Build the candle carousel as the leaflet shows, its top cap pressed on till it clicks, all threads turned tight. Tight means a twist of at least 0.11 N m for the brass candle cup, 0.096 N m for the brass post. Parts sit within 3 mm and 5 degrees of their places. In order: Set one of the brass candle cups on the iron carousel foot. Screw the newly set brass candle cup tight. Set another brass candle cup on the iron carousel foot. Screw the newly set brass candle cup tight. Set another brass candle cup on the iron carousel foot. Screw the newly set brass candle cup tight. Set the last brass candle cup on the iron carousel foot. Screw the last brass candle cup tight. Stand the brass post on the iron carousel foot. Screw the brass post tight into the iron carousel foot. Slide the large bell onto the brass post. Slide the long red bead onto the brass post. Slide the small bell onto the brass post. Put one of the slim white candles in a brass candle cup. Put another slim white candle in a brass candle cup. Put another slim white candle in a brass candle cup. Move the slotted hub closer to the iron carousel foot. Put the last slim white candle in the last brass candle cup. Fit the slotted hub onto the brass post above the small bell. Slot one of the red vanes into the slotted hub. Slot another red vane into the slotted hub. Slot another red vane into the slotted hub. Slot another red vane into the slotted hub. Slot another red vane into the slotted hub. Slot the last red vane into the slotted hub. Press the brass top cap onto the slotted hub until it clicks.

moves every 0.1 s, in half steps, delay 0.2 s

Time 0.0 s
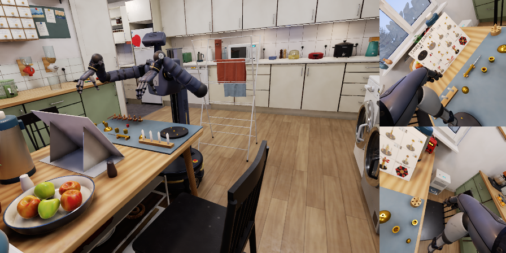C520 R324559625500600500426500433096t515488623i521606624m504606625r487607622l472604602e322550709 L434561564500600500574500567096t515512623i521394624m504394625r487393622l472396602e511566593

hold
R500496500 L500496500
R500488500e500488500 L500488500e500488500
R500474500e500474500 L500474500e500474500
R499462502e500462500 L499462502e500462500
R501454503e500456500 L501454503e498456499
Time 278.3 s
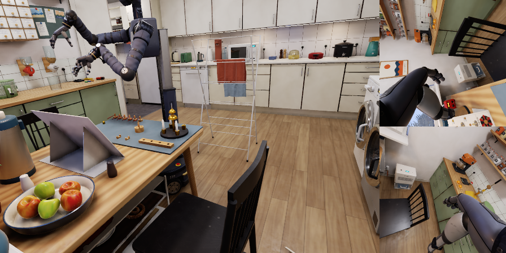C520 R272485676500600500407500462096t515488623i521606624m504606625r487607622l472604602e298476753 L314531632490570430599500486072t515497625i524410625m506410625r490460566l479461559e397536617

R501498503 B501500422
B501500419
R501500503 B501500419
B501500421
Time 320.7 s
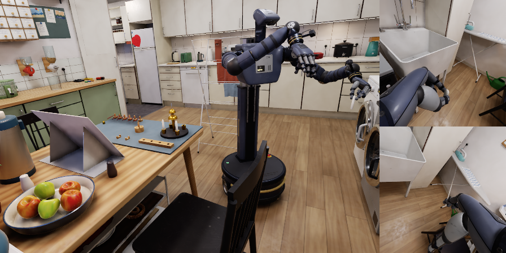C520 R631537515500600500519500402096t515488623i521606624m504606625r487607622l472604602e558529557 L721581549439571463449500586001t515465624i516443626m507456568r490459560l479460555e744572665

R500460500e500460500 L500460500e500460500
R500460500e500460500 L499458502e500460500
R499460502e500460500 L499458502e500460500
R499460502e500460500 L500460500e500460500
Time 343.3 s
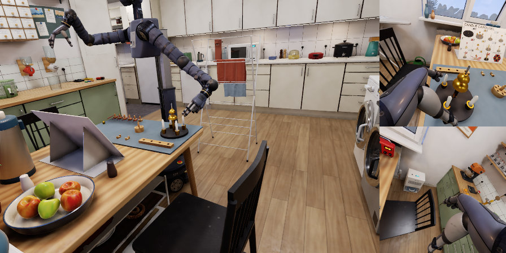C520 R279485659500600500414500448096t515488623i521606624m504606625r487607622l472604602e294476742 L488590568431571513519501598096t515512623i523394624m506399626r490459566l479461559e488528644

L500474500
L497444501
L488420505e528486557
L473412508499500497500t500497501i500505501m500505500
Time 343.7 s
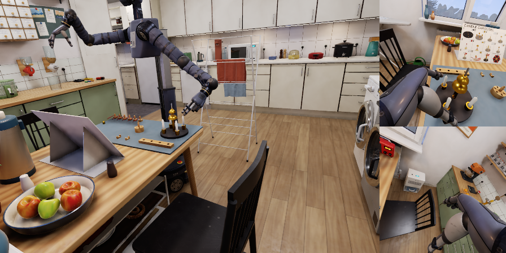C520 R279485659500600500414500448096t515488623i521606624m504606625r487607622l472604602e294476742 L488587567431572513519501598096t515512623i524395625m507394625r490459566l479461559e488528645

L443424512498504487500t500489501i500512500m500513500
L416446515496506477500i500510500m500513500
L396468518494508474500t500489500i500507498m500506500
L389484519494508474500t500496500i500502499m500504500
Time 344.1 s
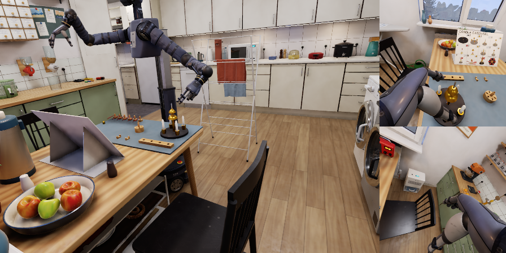C520 R279485659500600500414500448096t515488623i521606624m504606625r487607622l472604602e294476742 L480571569437576513521501598085t515505625i524406627m507403625r490459566l479461559e494525658

L388498520493508476500t500498500i500501500
L388508520493508476500t500498500
L391522519492508473500
L394532519492508473500t500499500i500501500
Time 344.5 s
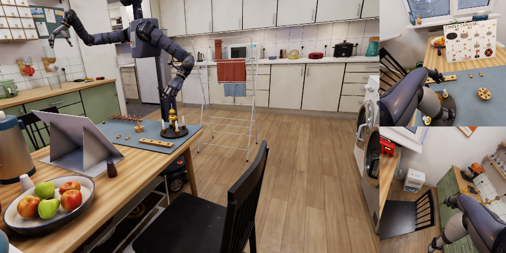C520 R279485659500600500414500448096t515488623i521606624m504606625r487607622l472604602e294476742 L458569574454588512526501596074t515498624i524409625m506409625r490459566l479461559e494525669

L398542519492508473500
L401550518490508472500
L406556517490508472500
L411560517489508474500
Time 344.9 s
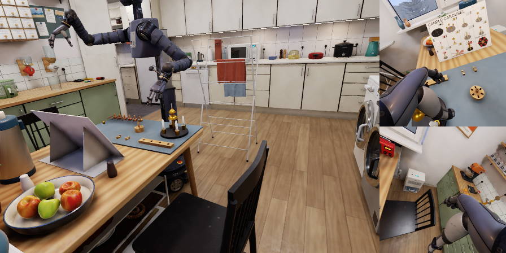C520 R279485659500600500414500448096t515488623i521606624m504606625r487607622l472604602e294476742 L436577578473596509532500595072t515497624i524410625m507409625r490459566l479461559e491528670

L418560516489508474500
L426558514489508474500e438544496
L441552511493506480500e461526488
L457548508497502489500e473518492
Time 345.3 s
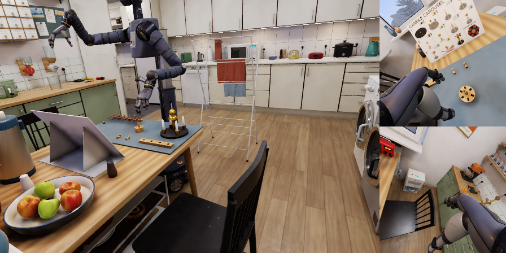C520 R279485659500600500414500448096t515488623i521606624m504606625r487607622l472604602e294476742 L418589582493600503538500593072t515497624i524410625m507409625r490459566l479461559e478539669

L475544504e479512497
L486542504e490506497
L495526502e500500496
L499510502e504498497
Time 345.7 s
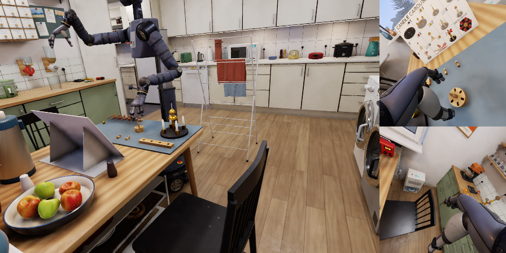C520 R279485659500600500414500448096t515488623i521606624m504606625r487607622l472604602e294476742 L410600583500600500539500592072t515497624i524410625m507409625r490459566l479461559e471544667

Le503498499
hold
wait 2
L501518498
L501536498
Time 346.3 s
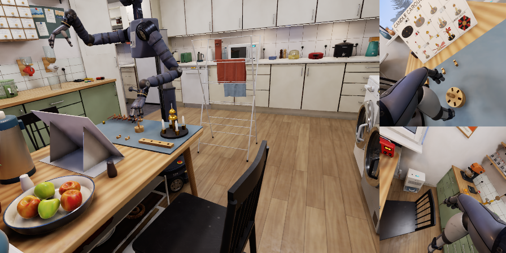C520 R279485659500600500414500448096t515488623i521606624m504606625r487607622l472604602e294476742 L410602583500600500539500592072t515497624i524410625m507409625r490459566l479461559e471544666

L500548500
L499548502
L497546501
L498540499t500496500i500505500m500504500e495504493
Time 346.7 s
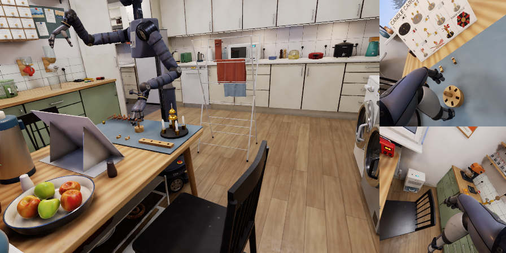C520 R279485659500600500414500448096t515488623i521606624m504606625r487607622l472604602e294476742 L410608583500600500539500592072t515497624i524410625m507409625r490459566l479461559e470545666

L500528500t500495500i500506500m500505500e500500491
L503514499t500495500i500506500m500505500
Lt500495500i500505500m500505500
L500500500t500495500i500505500m500505500
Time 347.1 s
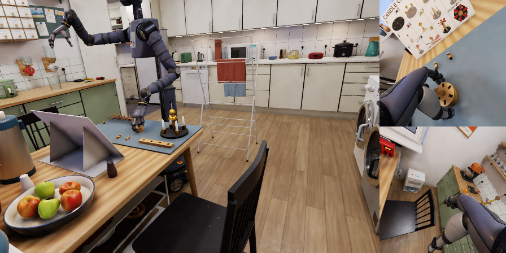C520 R279485659500600500414500448096t515488623i521606624m504606625r487607622l472604602e294476742 L410617583500600500539500592066t515494624i524414625m506413625r490459566l479461559e468546665

Lt500496500i500505500m500505500
Lt500496500i500505500m500505500
Lt500501500i500499500m500505500
Li500499500m500505500
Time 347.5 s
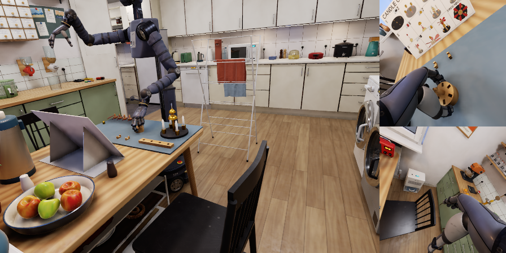C520 R279485659500600500414500448096t515488623i521606624m504606625r487607622l472604602e294476742 L410617583500600500539500592055t515489624i524419625m506419625r490459566l479461559e468546665

Lt500496500i500502500m500501500
Lt501490500i500505500m500501500r500500498l500500498
Lt501485499i499507500m500503499r500500497l501500497
Lt501487499m500504499
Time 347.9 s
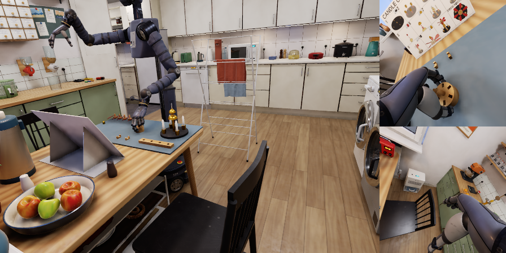C520 R279485659500600500414500448096t515488623i521606624m504606625r487607622l472604602e294476742 L410617583500600500539500592054t515490624i524421625m506422625r490459566l479461559e468546665

L500496500i499507499m500506499r500500497l501499497
L505476498t500488499r500500497
L514450496l500500498
L535430490498494499500r500500497l500500498
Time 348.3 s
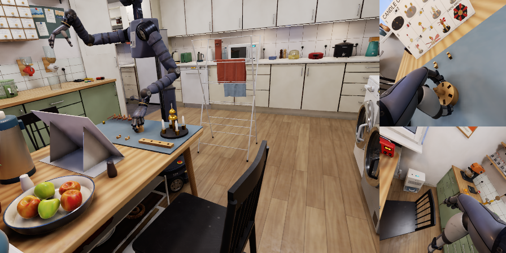C520 R279485659500600500414500448096t515488623i521606624m504606625r487607622l472604602e294476742 L410617583500600500539500592052t515488625i524421626m506421625r490460562l479460556e468546665

L555418483500488500500
L569418479500484500500r500499497l500499498
L573422476500484500500
L575424475500482500500
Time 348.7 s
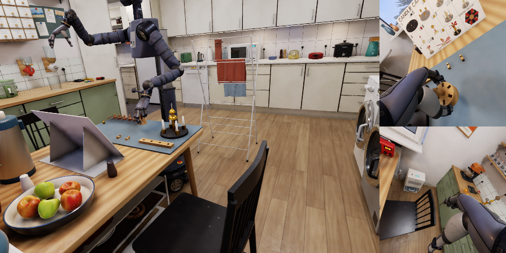C520 R279485659500600500414500448096t515488623i521606624m504606625r487607622l472604602e294476742 L418601580500600500534500594052t515488625i524421625m506422625r491460559l479460553e475542666

L576424474500482500500r499499499l500499499
L578428475500484500500
L578430475501484498500
L581430474501484498500r500499499
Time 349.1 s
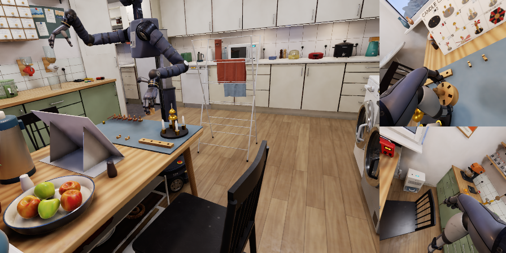C520 R279485659500600500414500448096t515488623i521606624m504606625r487607622l472604602e294476742 L434585575500600499521501598052t515488625i524421625m506422625r490458557l478459552e484535666

L582432472500484500500
L584436473500482500500
L581444474500482500500
L572458478500484500500
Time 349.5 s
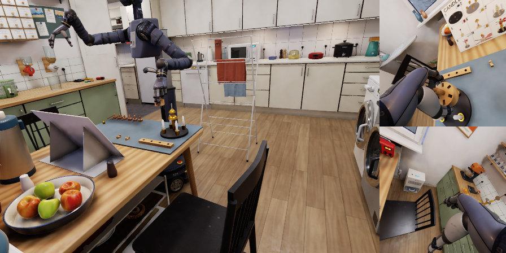C520 R279485659500600500414500448096t515488623i521606624m504606625r487607622l472604602e294476742 L452571569500600500510500600052t515488625i524421625m506422625r490457556l478458551e492528664

L561478481500488500500
L540506486
L522526494501498498500
L507524499
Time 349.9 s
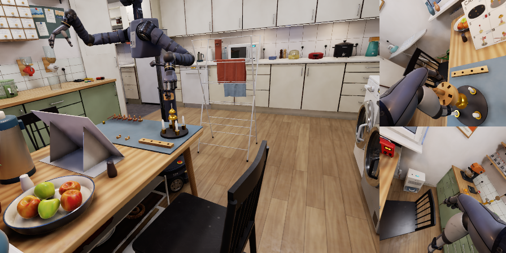C520 R279485659500600500414500448096t515488623i521606624m504606625r487607622l472604602e294476742 L466563564499600500499500600052t515488625i524421625m506422625r490457556l478458551e495523663

hold
hold
hold
L500504500
L499508497497500501500
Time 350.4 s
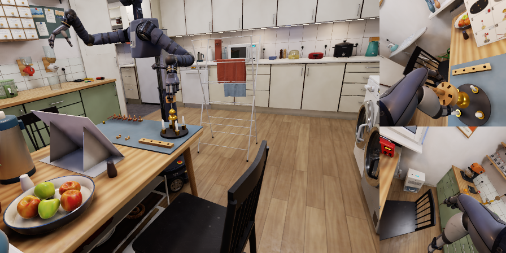C520 R279485659500600500414500448096t515488623i521606624m504606625r487607622l472604602e294476742 L468567564500600500499500600052t515488625i524421625m506422625r490457556l478458551e495524663

L499512497
L498514499
L500516500
L502516501
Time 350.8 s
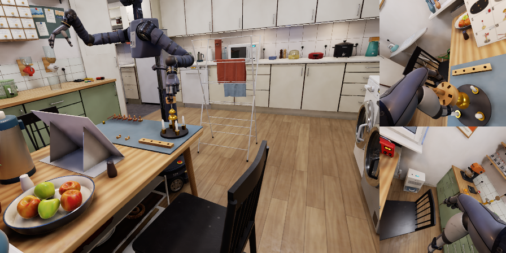C520 R279485659500600500414500448096t515488623i521606624m504606625r487607622l472604602e294476742 L467569563500600499499501600052t515488625i524421625m506422625r490457556l478458551e494525664

L502516501t502488499
L500516500
L500516500
L499514502
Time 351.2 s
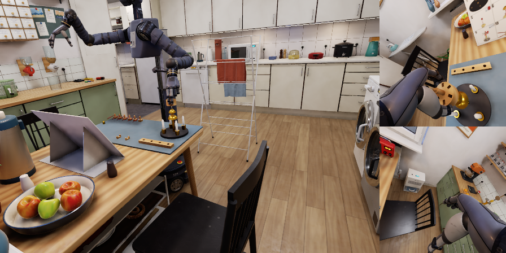C520 R279485659500600500414500448096t515488623i521606624m504606625r487607622l472604602e294476742 L468572563500600499499501600052t515488625i524421625m506422625r490457556l478458551e493526664

L499508502
L500502500
hold
hold
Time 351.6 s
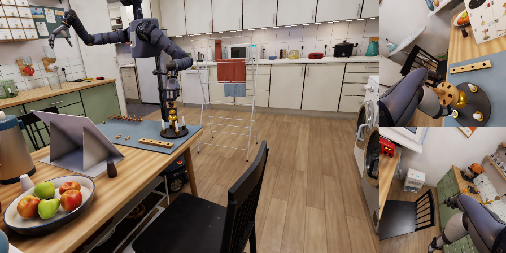C520 R279485659500600500414500448096t515488623i521606624m504606625r487607622l472604602e294476742 L468575563500600499499501600052t515488625i524421625m506422625r490457556l478458551e493527664

L498500499500496500500t500494500i500503500m500503500
L500500500500492500500t500499500i500501500m500501500e499502497
L500500500t500501500i500498500m500498500e499500497
L500498500t501502500i500497500m500497500
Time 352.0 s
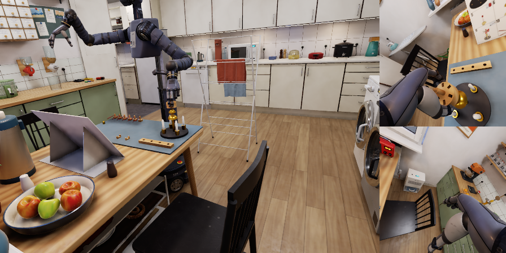C520 R279485659500600500414500448096t515488623i521606624m504606625r487607622l472604602e294476742 L467575563500600499497501600052t515489625i524421625m506422626r490457556l478458551e492527664

L500482500t500503500i500496500m500496500
L500462500t500508500i500492500m500491500r500501502l500501501
L500448500t500505500i500493500r500503503l500502504
L499444502r500502506l500501503
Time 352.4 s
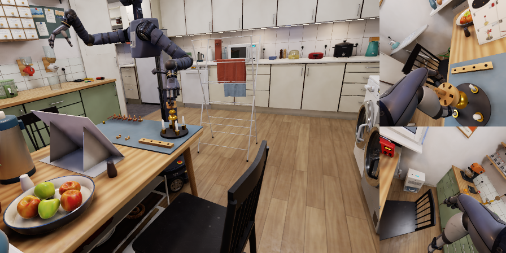C520 R279485659500600500414500448096t515488623i521606624m504606625r487607622l472604602e294476742 L468573563500600499495501600059t515491625i524417626m506418626r490457556l478458551e493527664

L499450502r500501504l501501506
L500462500
L500480500r500500502l501501504
Lr500500502
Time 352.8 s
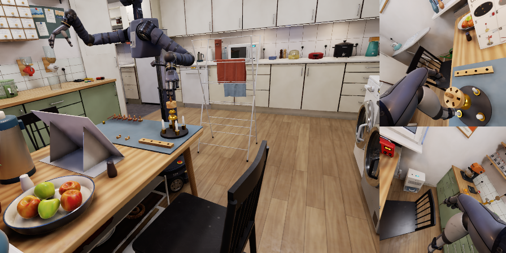C520 R279485659500600500414500448096t515488623i521606624m504606625r487607622l472604602e294476742 L467562563500600499495501600070t515496625i524411626m506411626r490460562l478460557e495523663

Lr500500502
Lr500500502
Lr500500502
Lt500502500i499497500m499505499
Lt500507500i496492500m499523490
Lt500512500i494489500m499538472
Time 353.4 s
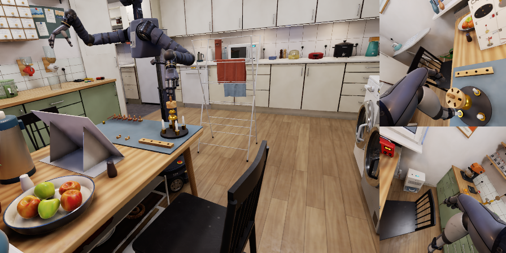C520 R279485659500600500414500448096t515488623i521606624m504606625r487607622l472604602e294476742 L467560563500600499495501600070t515496625i524411626m506411626r490460565l479461559e496523662

Lt500513498i494488498m500537460
Lt500509498i495492498m501521462
hold
hold
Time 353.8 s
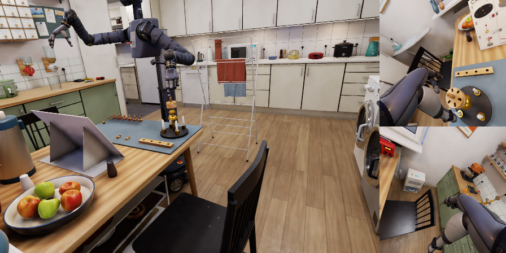C520 R279485659500600500414500448096t515488623i521606624m504606625r487607622l472604602e294476742 L467560563500600499495501600068t515507624i518399625m505450598r490460566l479461559e496523662

Lm500500497
hold
Lt500494502i500506502
L490494510500502500500t500483502i500516502
L477486524500506500500t500484501i500515501
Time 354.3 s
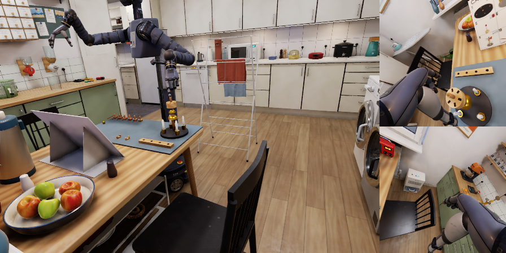C520 R279485659500600500414500448096t515488623i521606624m504606625r487607622l472604602e294476742 L467560563500600499495501600071t515512623i515394624m506457575r490460566l479461559e496523662

L465492538500526500500t500489500i500511500e496506528
L453508547500548500500t500491499i500509499e497504535
L443524558502560501500t500487500i500511500e490510543
L436534565502562501500t500487500i500511500e490508543
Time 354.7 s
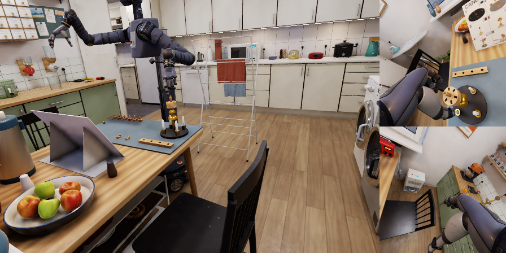C520 R279485659500600500414500448096t515488623i521606624m504606625r487607622l472604602e294476742 L463559568500600499504501600046t515495625i515411626m506457575r490460566l479461559e496523665

L432538570500562500500t500489500i500512500e483514543
L431540571500564500500t500491500i500512500e490506535
L428540572500564500500t500492500i500512500e502492522
L429542570502562501500t500491500i500505500e510486510
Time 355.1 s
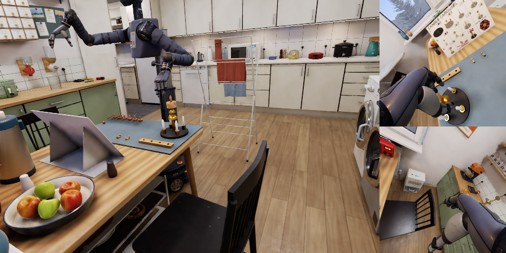C520 R279485659500600500414500448096t515488623i521606624m504606625r487607622l472604602e294476742 L450565581500600500546500589026t515481625i515425626m506457575r490460566l479461559e494525675

L431546571502562501500t500496500i500505500e495504509
L432546570502564501500t500496500e489514503
L432546570502564501500t500498499i500504499
L433546568500564500500t500499500i500501500
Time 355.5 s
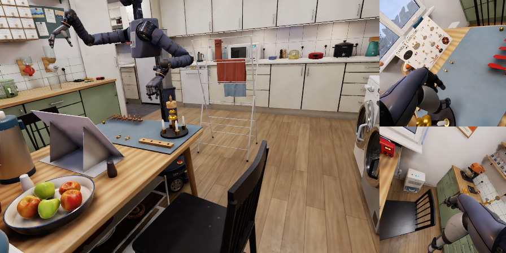C520 R279485659500600500414500448096t515488623i521606624m504606625r487607622l472604602e294476742 L435574597500600500581500558011t515472625i515435626m506457574r490460566l479461559e493524678

L433548568500562500500t500498499i500503499
L433548568502562501500t500494498i501507498m500500498r500499498l500499498
L435548567502562501500t500499500i500499500m500499500r500500501l500499500e490516451
L437546564502562501500t500499500i500501500m500499500r500500501e483522447
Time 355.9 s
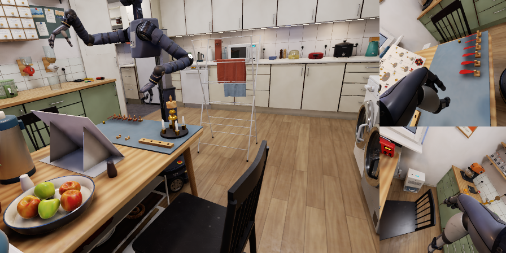C520 R279485659500600500414500448096t515488623i521606624m504606625r487607622l472604602e294476742 L419586613500600500600500510006t515469624i516439625m506457574r490460566l479461559e493526671

L445544554500560500500t500497499i500503499m500500498r500500499l500500499e479520443
L454538545500556500500t500501501i500498501m500501500r499500500l500501500e483512431
L465536538502540501500r500500501l500501501e484510446
L472536530502522501500i499495501m500500502r500500501
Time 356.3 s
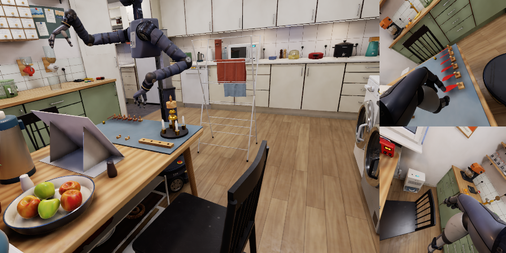C520 R279485659500600500414500448096t515488623i521606624m504606625r487607622l472604602e294476742 L408594625500600500596500470003t515467623i516442624m506456573r490460566l479460559e490530663

L479538521
L488540514
L493528508
hold
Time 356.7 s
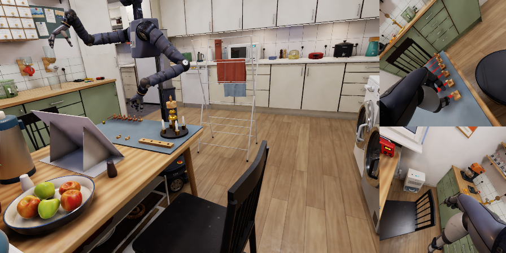C520 R279485659500600500414500448096t515488623i521606624m504606625r487607622l472604602e294476742 L402602632500600500588500452007t515469625i515438625m506456574r490460566l478461560e486533656

hold
L503500499
hold
L500510500
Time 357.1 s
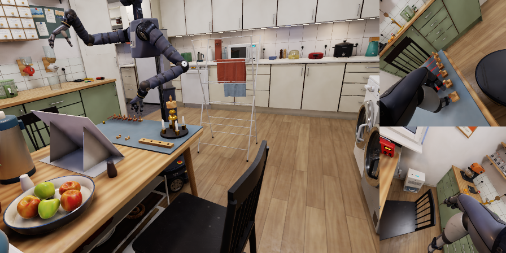C520 R279485659500600500414500448096t515488623i521606624m504606625r487607622l472604602e294476742 L401606633500600500588500452007t515469625i515438625m506456575r490460566l478461560e485534656

L499522502
L497528501500498500500
L498528499t500496500i500502500
L500520500t500494500i500504500
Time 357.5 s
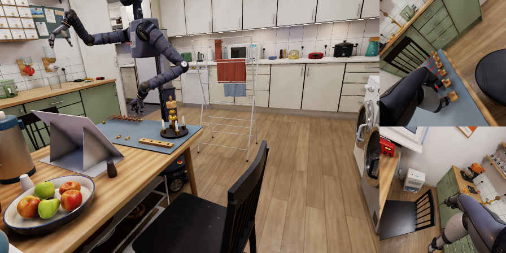C520 R279485659500600500414500448096t515488623i521606624m504606625r487607622l472604602e294476742 L401608633500600500588500452007t515469625i515438625m506456575r490460566l478461560e484535656

L502512501t500494500
Lt500494500i501504500
Lt500495500i501504500
Lt500495499i501504500
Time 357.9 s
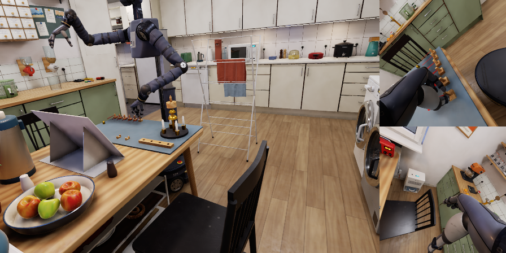C520 R279485659500600500414500448096t515488623i521606624m504606625r487607622l472604602e294476742 L401613633500600500588500453000t515464625i516441625m506456575r490460566l478461560e482536657

Lt500497499i500503499
Lt501493497i501507497m500500498r500500498l501499498
Lt501491497i501509497m500500497r500500497
Li501508497m500500497r500500497l501500497
